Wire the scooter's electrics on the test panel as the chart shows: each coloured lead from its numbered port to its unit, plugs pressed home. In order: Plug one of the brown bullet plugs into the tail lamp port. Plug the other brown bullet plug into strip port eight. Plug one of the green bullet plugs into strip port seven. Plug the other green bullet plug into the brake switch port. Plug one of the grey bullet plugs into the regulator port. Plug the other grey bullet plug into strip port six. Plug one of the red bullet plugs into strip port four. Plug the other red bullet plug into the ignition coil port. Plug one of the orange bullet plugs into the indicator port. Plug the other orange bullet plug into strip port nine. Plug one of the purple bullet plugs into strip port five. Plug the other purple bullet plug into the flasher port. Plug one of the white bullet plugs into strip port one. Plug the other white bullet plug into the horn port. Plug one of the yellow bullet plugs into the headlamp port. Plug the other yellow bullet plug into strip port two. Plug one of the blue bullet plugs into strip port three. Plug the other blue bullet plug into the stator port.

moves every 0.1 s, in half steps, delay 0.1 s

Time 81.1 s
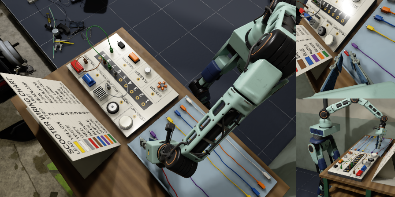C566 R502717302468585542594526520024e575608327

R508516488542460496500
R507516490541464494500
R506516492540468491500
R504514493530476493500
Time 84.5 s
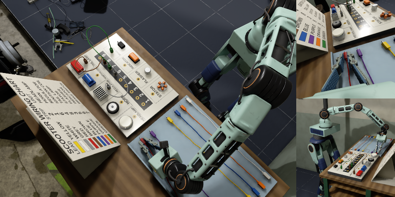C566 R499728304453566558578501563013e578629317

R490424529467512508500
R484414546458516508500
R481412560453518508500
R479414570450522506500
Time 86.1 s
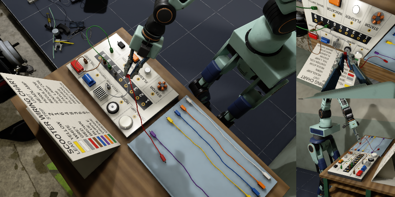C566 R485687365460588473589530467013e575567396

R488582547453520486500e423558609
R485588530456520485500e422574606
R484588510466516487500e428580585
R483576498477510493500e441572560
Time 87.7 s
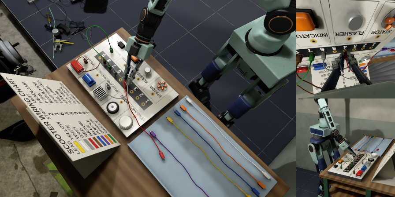C566 R480720372465576445584499445013e551593425

R500514500
R500518500
R500520500
R500522500
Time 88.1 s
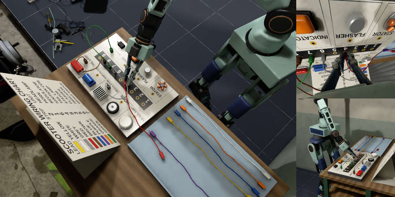C566 R480722372464575444584499445013e550596427

hold
hold
R500510500
R500504500
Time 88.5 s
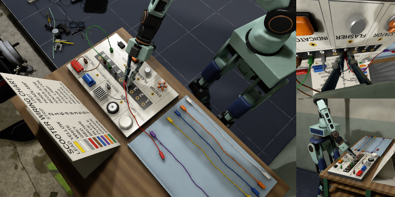C566 R480722372464575444584499445013e550596428

R500500500
R500498500
hold
hold
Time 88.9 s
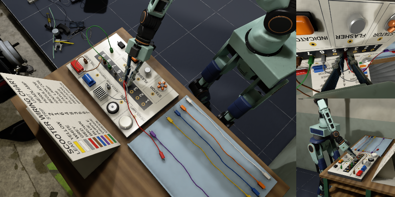C566 R480722372465576445584499445013e550595427

hold
R500498500500500500515
R500498500500500500507
hold
hold
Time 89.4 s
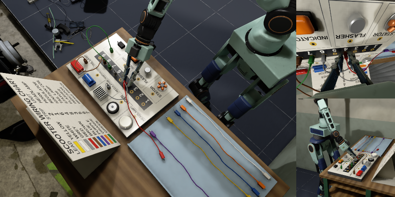C566 R480722372465576445584499445020e550595427

R502498501
R506484510
R515464519500500500504
R524434519
R529408514499502497500
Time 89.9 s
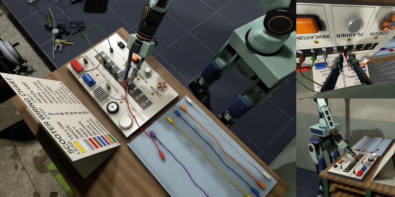C566 R482716374465576445584499445023e553591426

R528394503495508488500
R521396490491514478500
R512402486487520467500
R507410486483526458500
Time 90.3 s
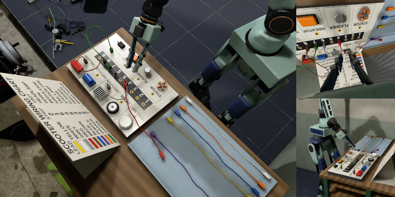C566 R487694375468577444578488439024e566575416

R506422483483532453500
R509442473484532452500
R515476452484534452500
R521512435487534451500
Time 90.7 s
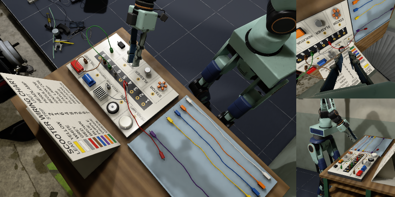C566 R489679370481578441552457426024e572570407

R525532423488532452500
R526540417491534451500
R526542417491534451500
R527542415492534449500
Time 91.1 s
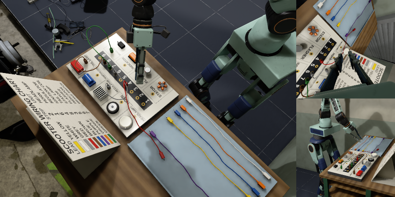C566 R496687350497578437506438422024e564574399

R528542418496534449500
R528540418498534450500
R526540417498534450500
R526542417501532449500
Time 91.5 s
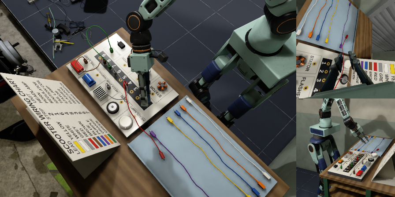C566 R501695334509576436467441426024e558579392

R528542418501532449500
R528542418504532448500
R525548423506532447500
R521556430507530450500
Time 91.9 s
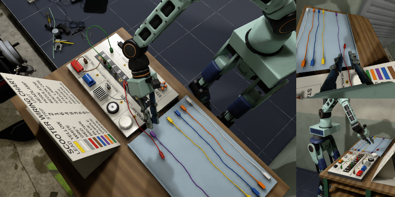C566 R508706314525571434428468439024e548592379

R521566436506528452500
R518568446508526457500
R513554460506518470500
R509536473502510483500
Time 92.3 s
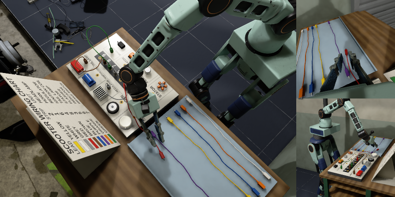C566 R512719302535565433412497452024e541607371

R504518488501506494500
hold
R500498500
R500500500500500500500
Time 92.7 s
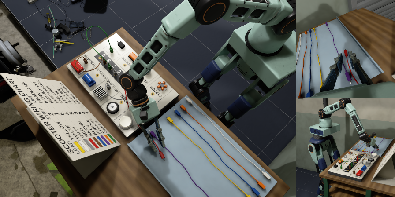C566 R512722301535564432411500454024e540609370

R500500500
hold
R504504493
R508510484
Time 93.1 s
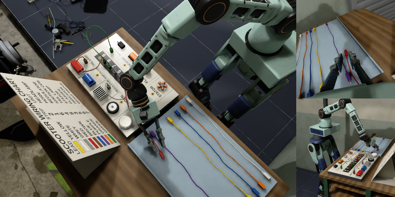C566 R512722300535564432411500454024e540609370

R513518478
R514522476500502500500
R510522480
R505520489
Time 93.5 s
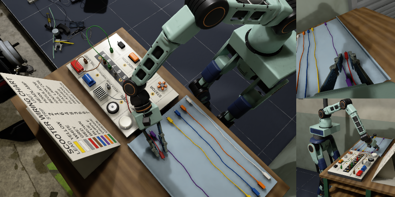C566 R515726296535564432411500455024e540612368

R503516495
R502512496
R501506498
R500504500500500500490
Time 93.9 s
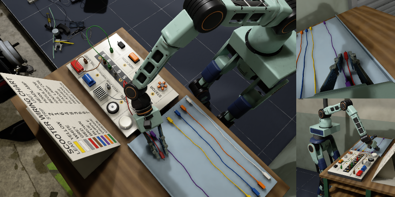C566 R515729295535564432411500455024e539614367

R500504500500500500490
R500504500500500500490
R498504499500500500484
hold
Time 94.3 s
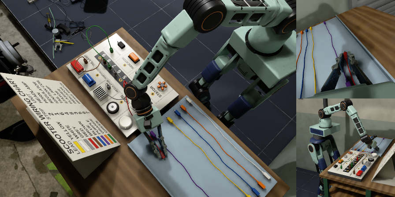C566 R516729295535564432411501455014e539614367

hold
hold
hold
R497486501500500504500
R496462504500498509500
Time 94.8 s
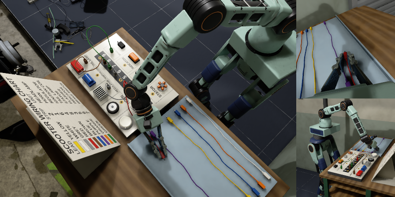C566 R516729295535564432411500455013e539613367

R487428516499492520500e530434508
R477408533498486530500e541416516
R465398547498480539500
R454394562499478542500
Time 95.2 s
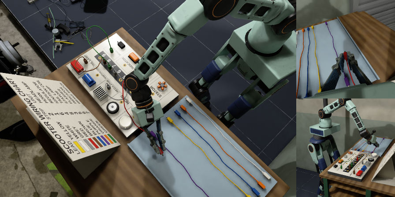C566 R512712300527569433416483449013e548596371

R452396565501476543500
R452400565501476543500
R447406570503476544500
R445418575505474543500
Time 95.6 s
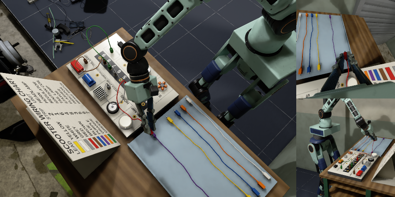C566 R502692312516575436433461437013e556584378

R436446584507474544500
R425472597508472547500
R417490604508472547500
R417496604511472546500
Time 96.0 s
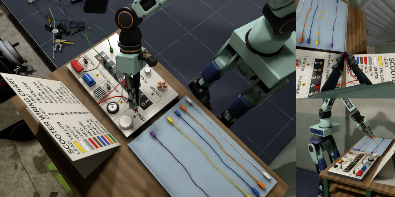C566 R488680331501581442464446424013e561577385

R419500605513472545500
R418500606515472546500
R420500603516472544500
R420500603518472545500
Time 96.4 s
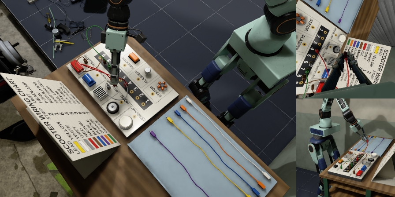C566 R470679354485584447500447415013e558579394

R421502604521472544500
R422504602521472542500
R436520584521474539500
R454538560520476537500
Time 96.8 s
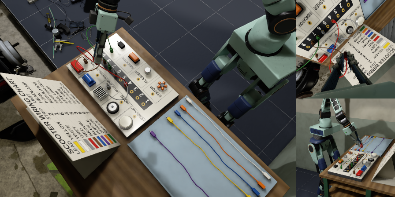C566 R452680377469583454535465413013e554584403

R478560531520480532500
R496578509518484527500
R504586497514486521500
R506588496512490517500e481530529
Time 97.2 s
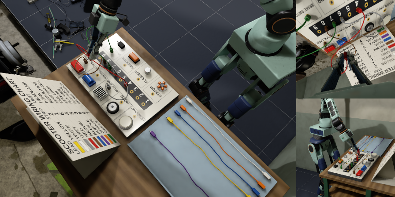C566 R446692385456580460554488417013e551588410

R504584497506494510500
R504576497
R503560499
R500538500
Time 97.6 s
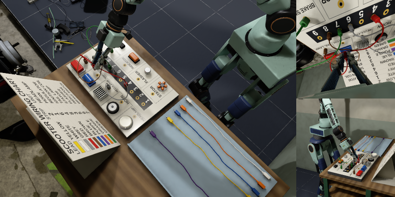C566 R447710384452579461559497420013e546596416

R500516500502500501500
hold
R503500499500500500500
hold
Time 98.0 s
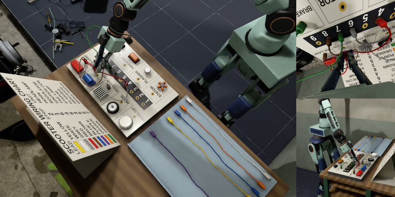C566 R447715384452579462559497420013e544599418

hold
hold
R490504497498500504500
R484508496499500506500
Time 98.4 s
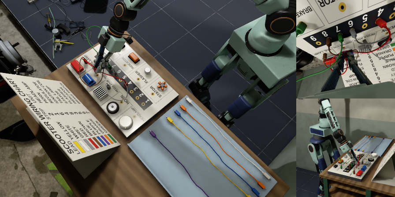C566 R446716384451578461559497420013e544600419

R487516498
R496522500
R505516503
R511504505
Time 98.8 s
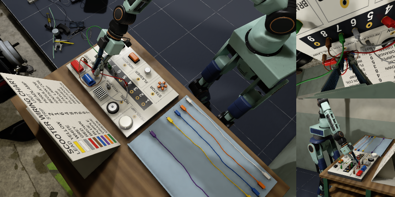C566 R445719384450578461559498420013e543604422

R511500505
R507500504
R504504502
R502506501
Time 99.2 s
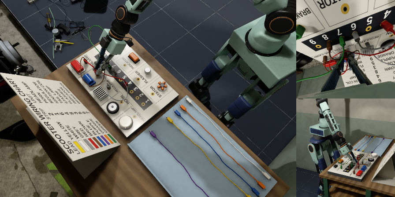C566 R447719385450577461559498420013e544603423

R500510500
R500510500
R500514500
R500518500
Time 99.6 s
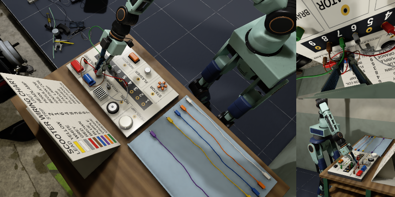C566 R447721385450577461560498420013e543604424

R499522502
R499522502
R499520502
hold
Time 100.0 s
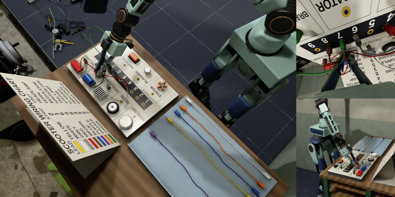C566 R447722385449577461560498420013e543606426

R499510502
R499506502
R500502500
R500500500
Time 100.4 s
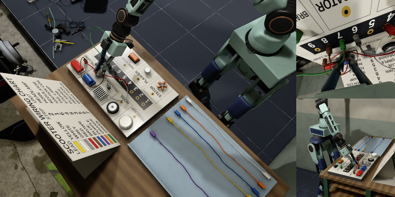C566 R447722385450577461560498420013e543606425

R499498502
hold
hold
R500498500500500500514
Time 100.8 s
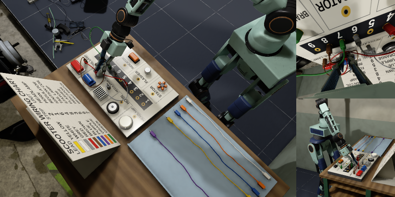C566 R447722385450577461560498420013e543605425

R500498500500500500507
hold
hold
R505494503
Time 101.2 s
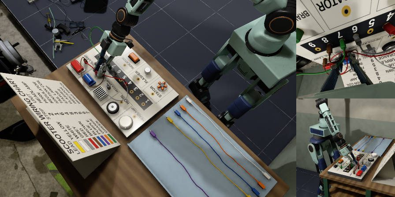C566 R447722385450577461560498420020e543605424

R514478512
R522450518500500500504
R528418521
R525392517505496503500
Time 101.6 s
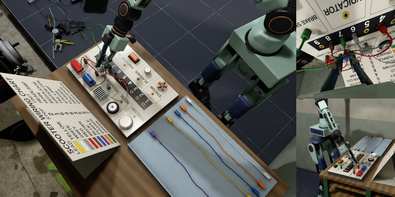C566 R450714387450577461559498420024e546600426

R517378511515492505500e556406436
R511376501526486506500e556410410
R509380491538478508500
R524402483545474509500
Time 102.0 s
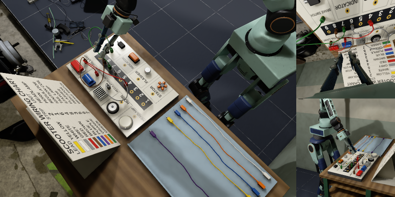C566 R454685389449581471567517428024e562577409

R552432468547474510500
R577462453547474508500
R597484444548474506500
R603498442546474503500e581464427
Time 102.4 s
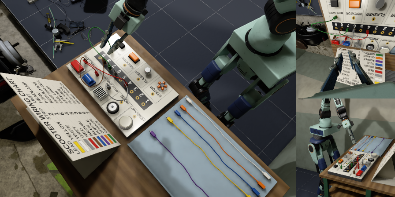C566 R470675380447584489577543453024e579565392

R597502444542476501500e574474441
R590504449540478500500e566482453
R592514445541476498500e556488459
R591524447542476496500e543496459
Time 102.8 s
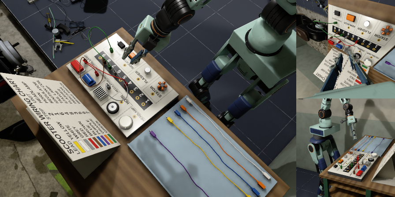C566 R488676370447585504582553479024e591561383

R591540447545476496500e530504448
R593554444547474495500e517512435
R596564443548472493500
R597566445549474491500
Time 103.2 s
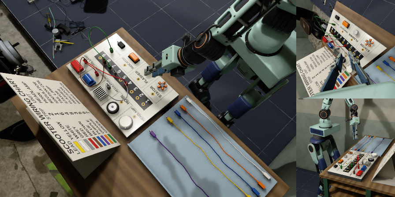C566 R512687357447581524585550519024e599563368

R597566445548474488500
R597568444547474486500
R591570447546476485500
R589574448547478483500
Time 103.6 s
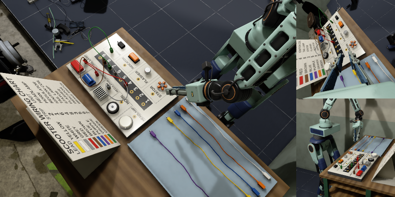C566 R532702346447574542581530550024e600573347

R578582456545480482500
R565588463538482483500
R546574474527486487500
R529550483516492490500
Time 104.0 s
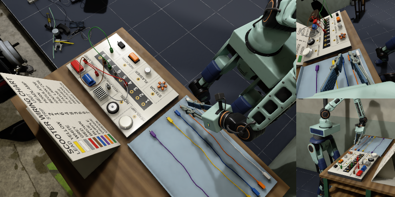C566 R546717338448566555576506565024e600588330

R513524493507498495500
R504510497
R500502500
hold
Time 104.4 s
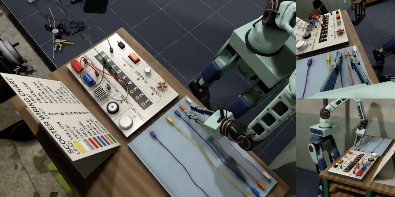C566 R548722337449564558575500566024e600595324

hold
R496502504
R488508510
R482514518498498499500
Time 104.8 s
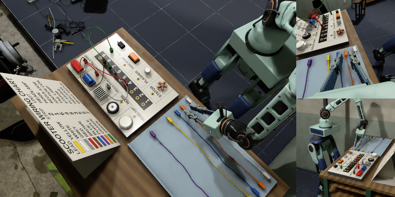C566 R547723338449564558575500566024e599595324

R479518521
R485520517
R491522509
R496518504
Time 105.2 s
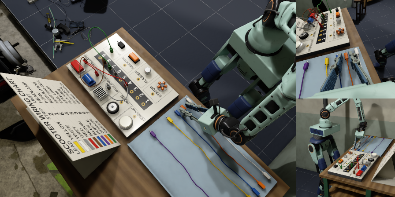C566 R544727341449565557574500567024e597598323

R496514503
hold
R499506502500500500476
hold
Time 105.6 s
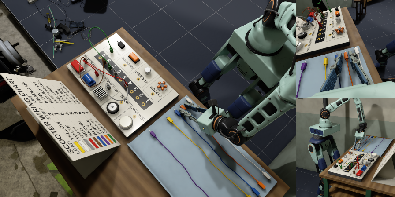C566 R543728341449565557574500567024e597599322

hold
hold
hold
hold
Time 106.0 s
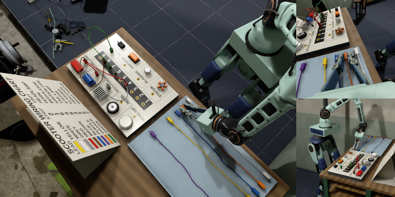C566 R544728342449564557575500567013e597600322

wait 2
R498488499495500502500
R495468502488502501500
R487434516478506504500
R475410532468512506500
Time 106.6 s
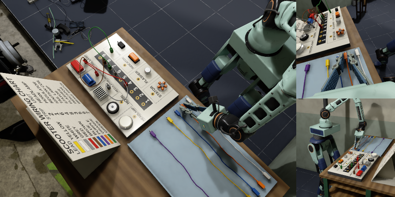C566 R542721343449568552576508565013e598590329

R462402548461516507500
R453402559457518510500
R448402564453520508500
R449404566454522506500
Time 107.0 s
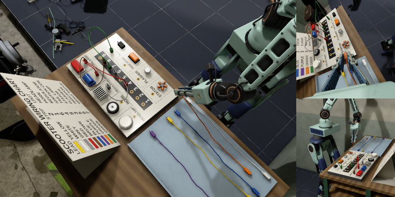C566 R534702353450579536581528551013e600571350

R446406567455522504500
R446414567456520503500
R444432572458520499500
R441458573461520498500
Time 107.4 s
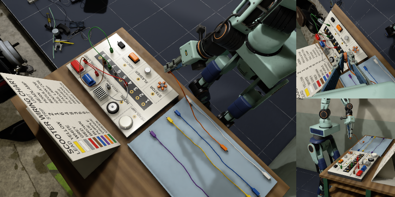C566 R523683367453587514587543524013e606558384

R444476564467518499500
R453488555475514501500
R462496546480510499500
R462498546480510499500
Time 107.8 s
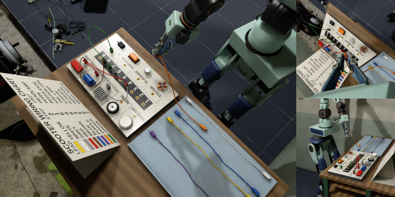C566 R510678382455589498589545501013e607557393

R459500547479510496500
R454500548475512496500e452508507
R451500549473512496500e444512514
R444510550470514494500
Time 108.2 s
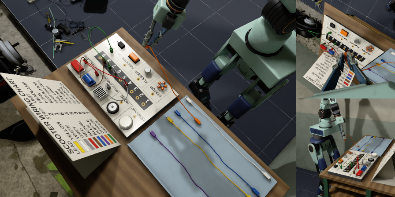C566 R500678393457589486590541484013e597559394

R432528542463518493500
R425554534458522490500
R429578521457520488500
R437590509457520488500
